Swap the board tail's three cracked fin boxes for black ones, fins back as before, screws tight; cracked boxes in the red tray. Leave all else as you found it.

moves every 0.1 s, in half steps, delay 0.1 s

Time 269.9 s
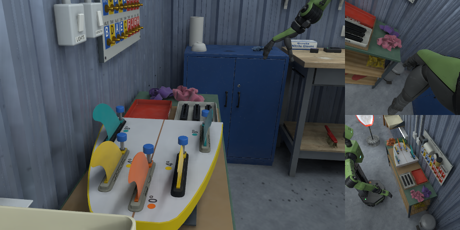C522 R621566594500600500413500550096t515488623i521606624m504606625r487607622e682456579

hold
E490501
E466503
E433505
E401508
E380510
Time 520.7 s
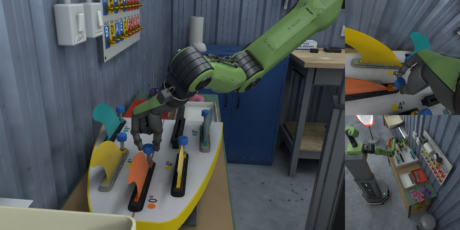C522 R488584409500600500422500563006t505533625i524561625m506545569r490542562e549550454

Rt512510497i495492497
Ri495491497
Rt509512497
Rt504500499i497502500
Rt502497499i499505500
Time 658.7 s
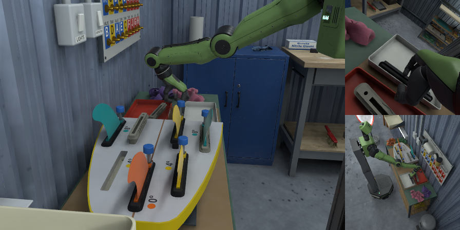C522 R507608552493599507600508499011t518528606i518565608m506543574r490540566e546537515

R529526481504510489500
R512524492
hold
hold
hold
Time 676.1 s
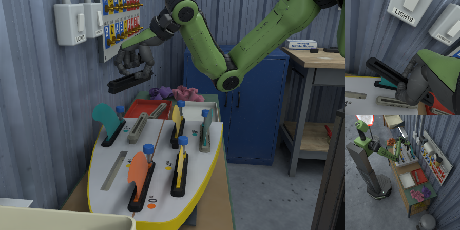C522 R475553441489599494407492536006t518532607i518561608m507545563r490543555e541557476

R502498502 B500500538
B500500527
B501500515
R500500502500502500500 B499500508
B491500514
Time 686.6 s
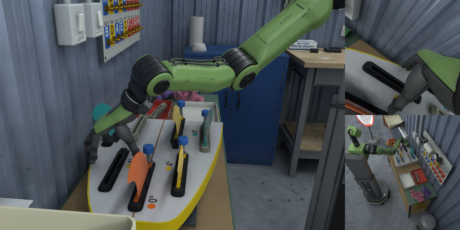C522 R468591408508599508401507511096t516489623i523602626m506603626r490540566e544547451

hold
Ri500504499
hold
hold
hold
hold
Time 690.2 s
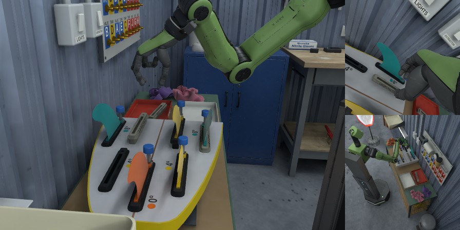C522 R488555457500599512402498518034t515522624i524572625m506571625r490540566e553552490

B500500465
R500498498 B500500481
R501498496
hold
hold
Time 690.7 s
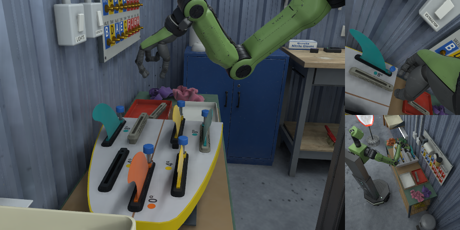C522 R488555468501599511403498524034t515522624i524572625m506571625r490540566e555552497

R500500500
hold
hold
R518510489500496500500
R539522480498490502500
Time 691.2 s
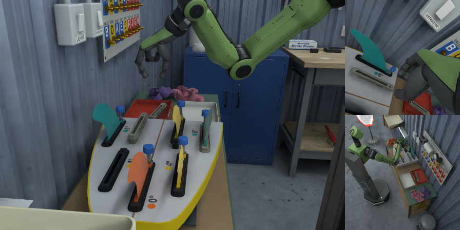C522 R489556467501599511403498523035t515522624i524572625m506571625r490540566e556553497

R559534472498488502500
R570544468494486499500
R568556468492488497500
R554564474493490495500
R533564485494494497500
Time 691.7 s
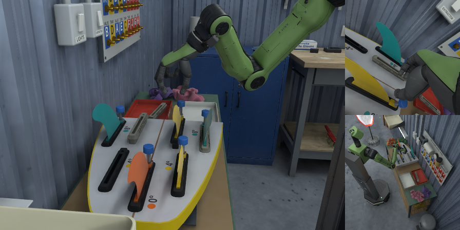C522 R504567460500600507401499513035t515522624i524572625m506571625r490540566e566561498

R513554492
R503532496498500500500
hold
R500502498500500500500
hold
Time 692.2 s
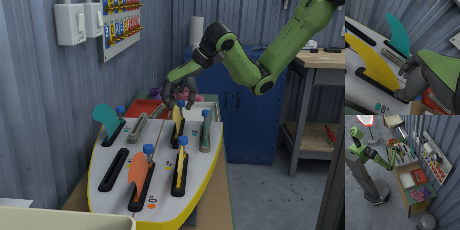C522 R507576459501600505401500511035t515522624i524572625m506571625r490540566e575566501

R500502500
R498514500
R496528499498500500500
R498536502
R500536502498500500500
R500536500
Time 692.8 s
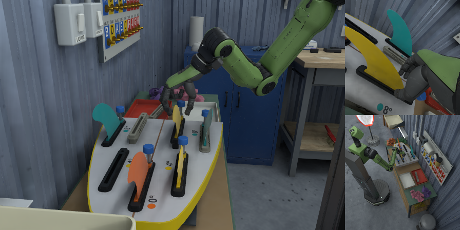C522 R506581459501600504401501511035t515522624i524572625m506571625r490540566e577567502

R500532500498500500500
R502520500
hold
hold
hold
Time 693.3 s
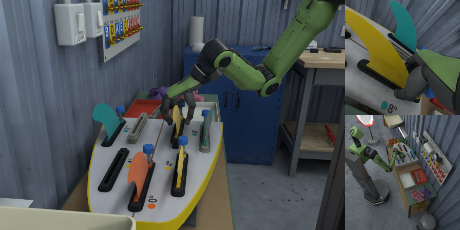C522 R507588459502600502401502511035t515522624i524572625m506571625r490540566e580568503

Rt500504500i500496500m500496500
Ri500495500
Rt500504500i500495500m500496500
Rt500504500i500495500m500496500
Ri500495500m500496500
Rt500503500i500495500m500496500
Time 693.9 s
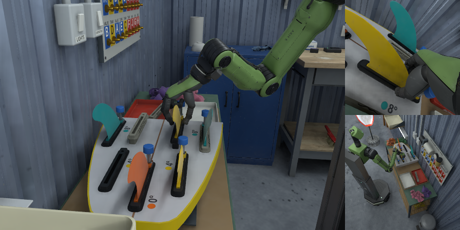C522 R507588459502600502401502511024t515527624i524566625m506566625r490540566e580568503

Rt500504500i500495500m500496500
Ri500495500m500496500
Rt500504500i500495500m500495500
Rt500504500i500494500m500495500
Rt500504500i500494500m500495500
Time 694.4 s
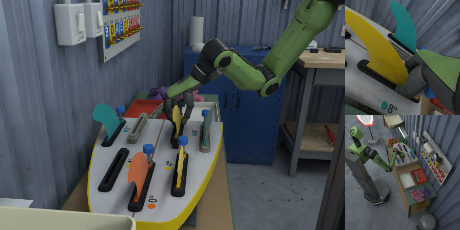C522 R507588459502600502401501511011t515532624i524558626m506560625r490540566e580568503

Rt500504500i500494499m500495500
Rt500499500i500499499m500495500
Rt500502499i499497499m500500499
Rt502522491i497488495m499492495r500500498
Rt505541478i494479490m498484489r500500497
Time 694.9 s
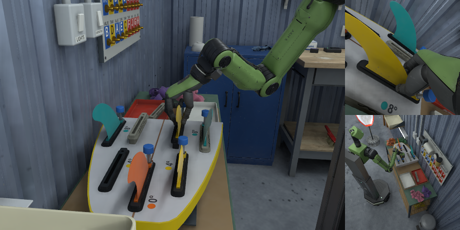C522 R507588459502600502401501511005t515533625i524554626m506553625r490540566e580568503

Rt508549467i492472485m498478485r500500497
Rr500500497
Ri491472484m497477485r500500497
Rt509546468r500500497
Rm498477484r500500497
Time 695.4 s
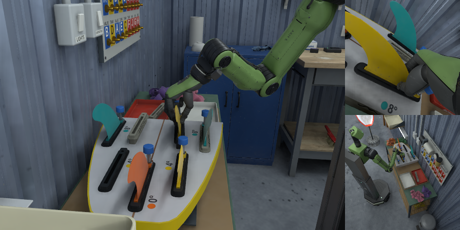C522 R507588459502600502401501511000t515538623i524553626m506553624r490540562e580568503

R500498500
R500486500t509546469r500501497
R500470498
R500462498502500500500
R500462500502502500500i491471483r500501499
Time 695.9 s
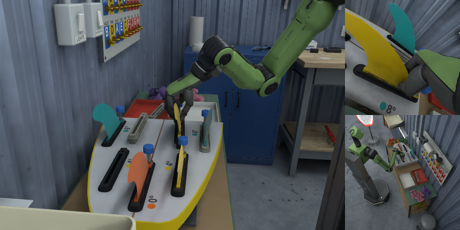C522 R507585459501600503401501511000t515538623i524553626m506552624r490541557e578568503

R500460500502502502500
R496458501502502502500
R480450511501508504500
R460446522501514506500
R440448536501522506500
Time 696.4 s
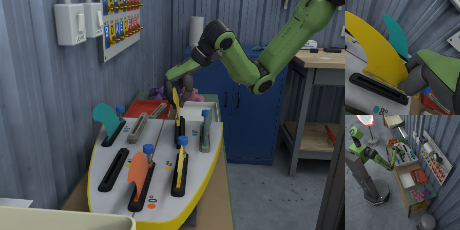C522 R503572461499600504401498516000t515538623i525553626m506552624r490542556e570563501

R428452548501528506500
R427458554501528504500
R433464555501526504500
R448470547501522504500
R464478537502516502500
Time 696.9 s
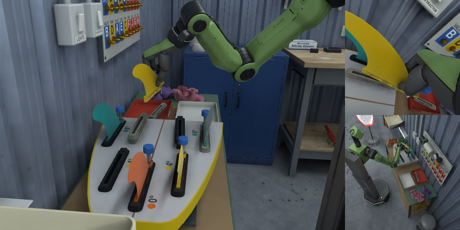C522 R487562472496600506407494537000t515538623i525553626m506552624r490542556e559554502

R483488522
R495496507500502502500
R502498500500500502500
hold
hold
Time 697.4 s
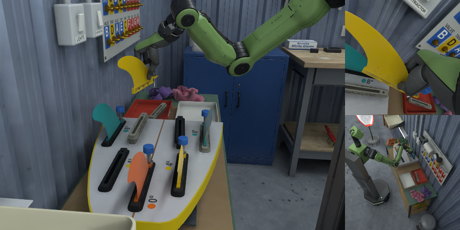C522 R482559477495600506410493544000t515538623i525553626m506552624r490542556e556551504

R500500500
Ri491470482m498477484r500501499
B500500507
B500500520
B500500537
R501498494 B500500551
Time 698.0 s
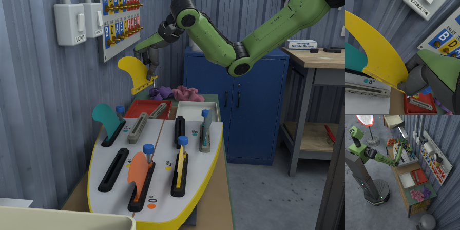C522 R481559473495600506409493541000t514538623i524553626m506552624r490543555e555551501

B500500561
B500500568
R501500498 B500500571
B500500572
B500500568
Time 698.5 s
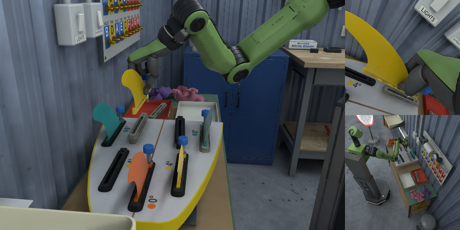C522 R483559428494600505402493517000t514538623i524553626m506552624r490543555e547551472

Rt510545470 B500500560
R502498501 B500500550
R501498503 B500500536
B500500521
hold
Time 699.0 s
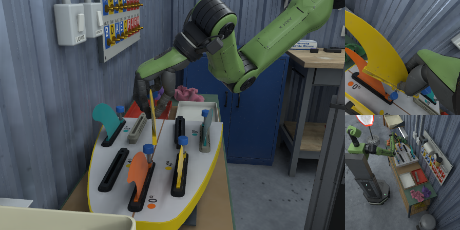C522 R492559398493600504400493499000t515538623i524553626m506552624r490543555e546551455

R499500502
hold
hold
hold
R484496508499506502500
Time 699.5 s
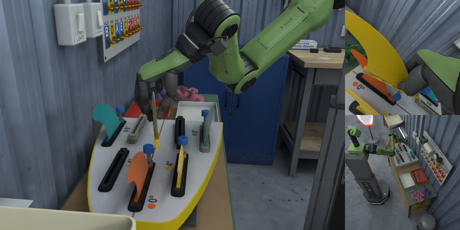C522 R492559397493600504400493498000t515538623i524553626m506552624r490543555e546551454

R464494519499512502500
R443502528499518502500
R431516534499520502500i491469481
R428536539500520503500
R433554543502516501500
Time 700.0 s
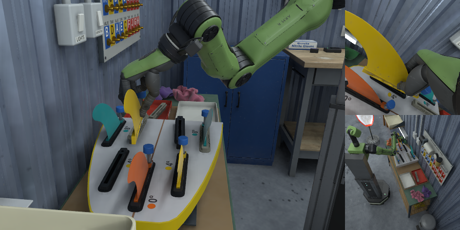C522 R481560402492600504401492510000t515538623i524553626m506552624r490543555e543547456

R448564539503510502500
R462564532503502502500
R482556519502500501500
R494544508
R500536503497500500500
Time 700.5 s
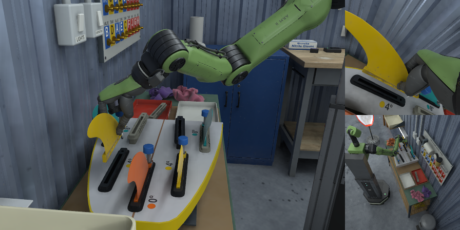C522 R468577411492599507402491517000t515538623i524553626m506552624r490543555e543547460

R502530501
R502516501
R500504500
hold
hold
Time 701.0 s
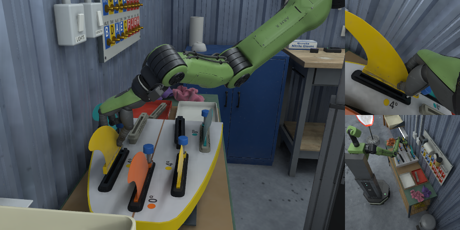C522 R468582411492600505402491517000t515538623i524553626m506552624r490543555e544549461

R500500500
R502502501499500502500
R502506501
R500506500
R500508500
R501506498
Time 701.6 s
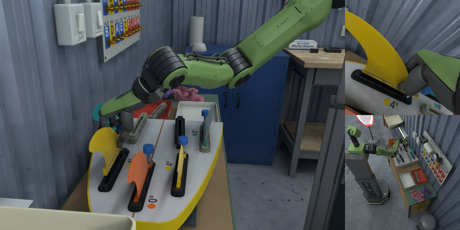C522 R468584411491600505402491517000t515538623i524553626m506552624r490543555e544549462

hold
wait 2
R500502500500500500500
R500506500
R500510500501500498500t511545471i491468480m498476483
R500510500
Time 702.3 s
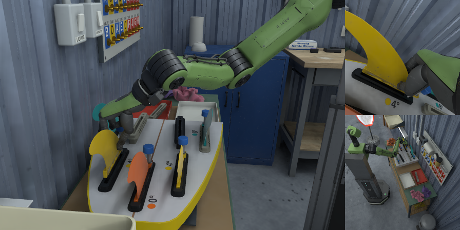C522 R468585411492600505402491517000t515538623i524553626m506552624r490543555e544550462

R500510500500500497500
R499510502
R497506500
R497504500
R500504500
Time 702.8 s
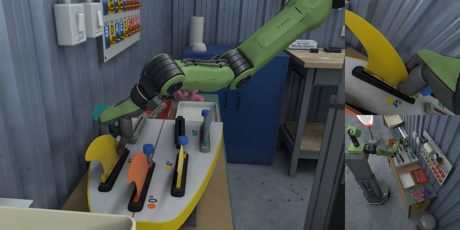C522 R468588411493600505402492517000t516538623i524553626m506551624r490543555e545550461

R503504500
R503504500
R500508500
R500512500498502499500
R502516501497502500500m498478484
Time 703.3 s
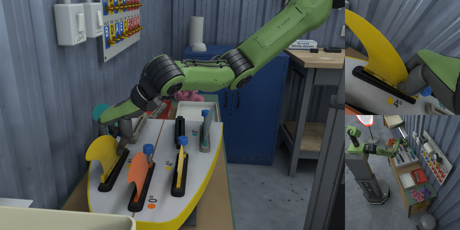C522 R468588411493600504402492517000t515538623i524553626m506551623r490543555e545550461

R498500499500500500500
R498500499
R498502499
hold
hold
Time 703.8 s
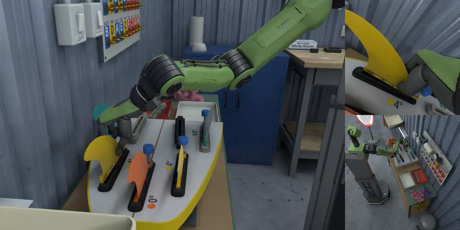C522 R467588411493600504402492518000t516538623i524553626m506551623r490543555e545550461

hold
R501498498
R501494498
Rt509545471
R500494500
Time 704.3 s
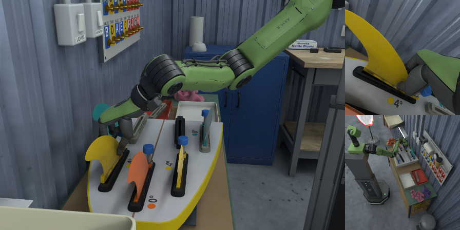C522 R468588411493600504402492518000t516538623i524553626m506551623r490543555e545550461

hold
hold
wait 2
R501498498502496501500
R503494500506490499500
R503494500508490499500
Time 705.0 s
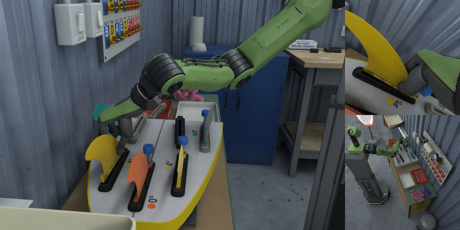C522 R468587411492600504402492517000t516537623i524553626m506551623r490543555e545550461

R498498499
R498504499
R501504498
R503504500
R501504498500500500500
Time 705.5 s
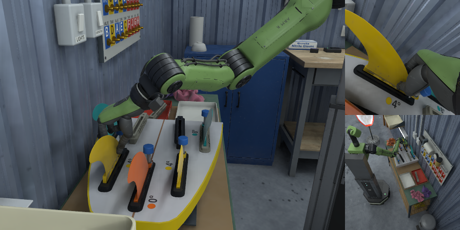C522 R468587411493599508401492512000t516537623i524553626m506551623r490543555e545550461

R500506500
R500508500499500502500
R502510501496500502500
R502510501
R502510501
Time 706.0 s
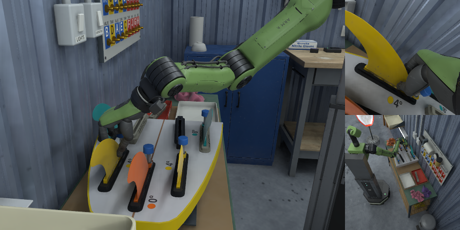C522 R468590411492600506401492512000t515537623i524553626m506551623r490543555e545550462

R500510500
R500508500
hold
hold
hold
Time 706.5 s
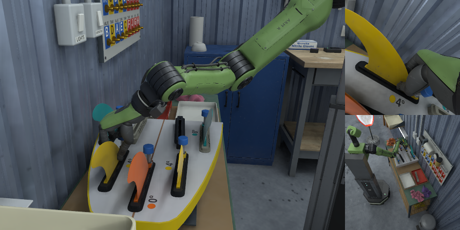C522 R468592411492600505401492512000t515537623i524553626m506551623r490543555e546551462

Rt504525489i495482491m499488493
Rt501500500i500499500m500499500
Rt500499500i499502500m501501500
Rt500498500i500503500m501503500
R500502500t500498499i500503499m500504499
Rt500494499i500510499m500508500r500499502
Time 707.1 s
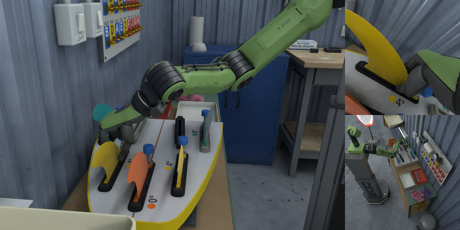C522 R468592411492600506401492512006t515534624i525555626m506554624r490543555e546551462

Rt500493500m500509501r500499505
Rt500496501i499507500m500507501r500499505
Rt500499501m500504501r500499505
Rr500499505
Rr500499504
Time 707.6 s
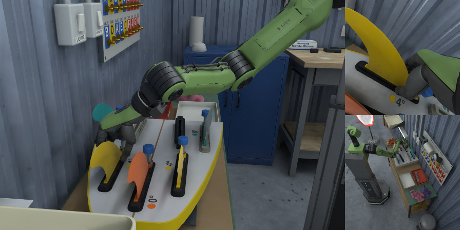C522 R468592411492600506401492512021t515528624i523565625m506564625r490541563e546551462

Rr500499503
hold
hold
R502484501497508500500t500491500i500509500m500510500
R503470502494514501500t500489500i500511500m500512500
R505462503494518501500
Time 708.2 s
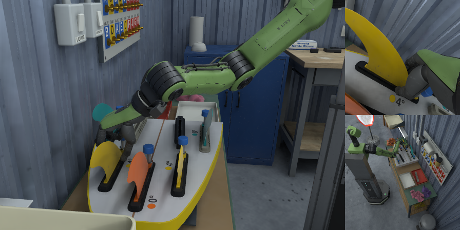C522 R468591411492600505401492514026t515526624i523567625m506567625r490540566e545551462

R505462506496520499500
R506462509496520499500
R506462512494520501500
R508464513494520501500
R508466513496520499500
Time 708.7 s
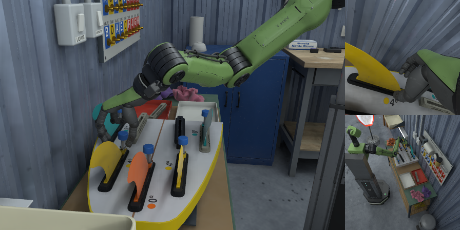C522 R469581413492600501406492532044t515518624i523576625m506576625r490540566e543548462

R507470515497520500500
R506470516496520502500
R504468518496520502500
R502466518496520502500
R498462520498520503500
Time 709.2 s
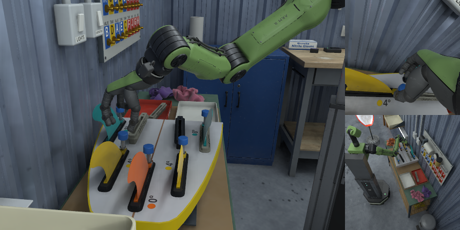C522 R471572417491600499413493549044t515518624i523576625m506576625r490540566e541546463

R496460522497520505500
R494478523498518503500
R491504523498518499500
R491530516499514494500
R496550509501510491500
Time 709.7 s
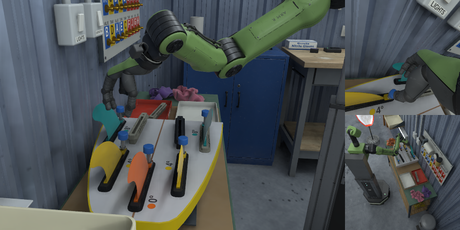C522 R469567423489599498425493566044t515518624i523576625m506576625r490540566e539542463

R501558506501506491500
R502560504501504491500
R504556505503500490500
R505546503504498491500
R504526501
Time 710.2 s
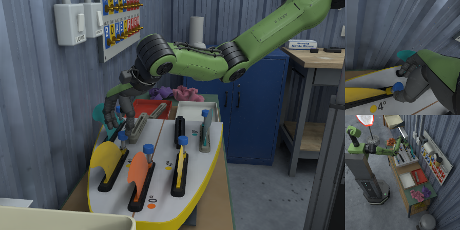C522 R470582425498600500427499568044t515518624i523576625m506576625r490540566e541545460

hold
hold
R500498500500500500500
hold
R500500500t500497501i500505501m500496498
Rt500488502i497514502m499480487
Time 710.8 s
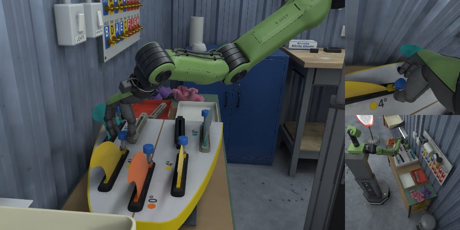C522 R470584425500600500426500568045t515517624i523577626m506575624r490540566e541546460

Rt500478501i495523500m499473472
Rt500476498i494522497m500475459
Rt500483497i494514497m501488466
Rm501496481
Rm500500493
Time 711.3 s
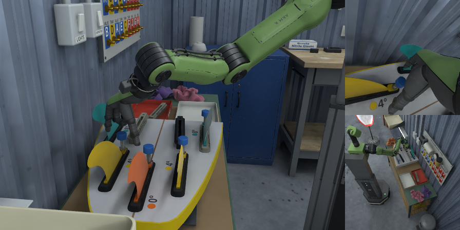C522 R470584425500600500426500568070t515489624i516605624m506544579r490540566e541546460

hold
Rt500503501i500496501m500500499
Rt500511501i500488501
Rt500511501i500488500
Rt500512500i500492499
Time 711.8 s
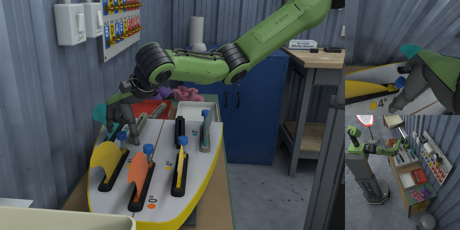C522 R470584425500600500426500568055t515498625i515592626m506544575r490540566e541546460

Rt500511500i500491500
Rt500512500i500487500
Rt500512500i500488500
Rt500511500i500489500
Rt500510500i500495500
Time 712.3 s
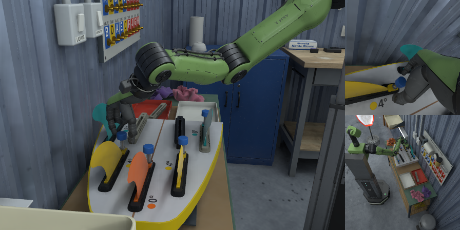C522 R470584425500600500426500568032t515514624i515577625m506544575r490540566e541546460

Rt500503499i500494499
Rt502520496i503477494m500500497r500500498
Rt500502500i500497500m500500499r500500501
Rt501516496i502486496m500500498r500500499
Rt499493501i499508501m500500502r500500501
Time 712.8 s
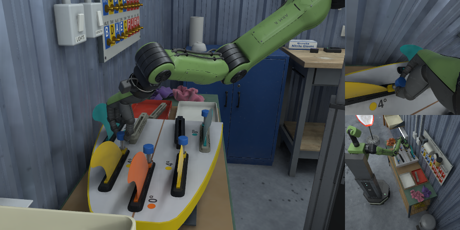C522 R470584425500600500426500568013t516527623i516566624m506544573r490540566e541546460

Ri498510501
Rt499491502i498510502
Rt500497501i499503501
Rt500506500i500495500
Rt500508500i500492500
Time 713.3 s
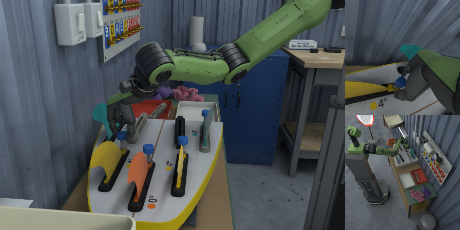C522 R470584425500600500426500568022t515522625i515573626m506543574r490540566e541546460

Rt500507500i500492500
Rt500505500i500492500
Rt500505500i501492500
Rt500501500i500495499
Rt501505498i501492497m500500499r500500499
Rt501510497i502488496m500500497r500500497
